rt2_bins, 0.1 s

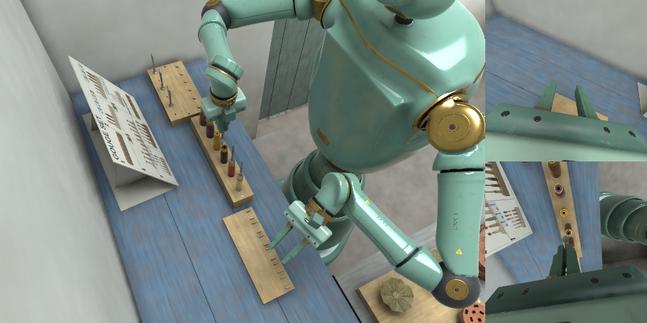R 414 -131 992, 0 0 -100, -100 1 0, 4. L 438 246 964, 78 19 -60, 25 -97 1, 36. Base. Camera 687 425 1814, -28 -45 -85, -89 45 6

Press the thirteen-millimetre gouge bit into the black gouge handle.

0 128 128 128 128 128 128 255 128 128 128 128 128 128 172 128 128 128
